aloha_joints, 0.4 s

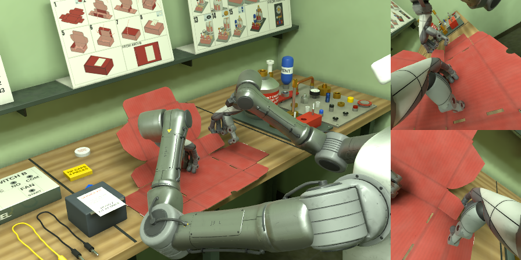R joints 51 22 -21 93 31 -103 40, 730 -165 837, -16 10 -98, 99 -2 -16, 28, tips 15 21 122, 16 82 124, 7 47 81, -11 43 71. L joints 58 27 -32 88 75 -84 -26, 695 47 818, 1 0 -100, -18 98 0, 58, tips 12 -12 134, 25 -87 135, 6 -87 135, -11 -89 131. Torso joints 561. Base. Camera -261 893 1573, 66 -62 -43, -69 -72 -2
[1.008, 0.480, -0.564, 1.533, 1.311, -1.471, -0.453, 0.56, 0.012, -0.012, 0.134, 0.025, -0.087, 0.135, 0.006, -0.087, 0.135, -0.011, -0.089, 0.131, 0.894, 0.392, -0.360, 1.621, 0.542, -1.794, 0.705, 0.27, 0.015, 0.021, 0.122, 0.016, 0.082, 0.124, 0.007, 0.047, 0.081, -0.011, 0.043, 0.071, 0.561, 0.000, 0.000, 0.000]

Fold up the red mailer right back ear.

[1.003, 0.473, -0.585, 1.517, 1.296, -1.472, -0.459, 0.59, 0.013, -0.013, 0.134, 0.025, -0.090, 0.136, 0.007, -0.091, 0.136, -0.011, -0.089, 0.131, 0.954, 0.325, -0.427, 1.674, 0.468, -1.929, 0.834, 0.27, 0.014, 0.021, 0.122, 0.016, 0.080, 0.123, 0.007, 0.047, 0.081, -0.010, 0.043, 0.071, 0.560, 0.000, 0.000, 0.000]
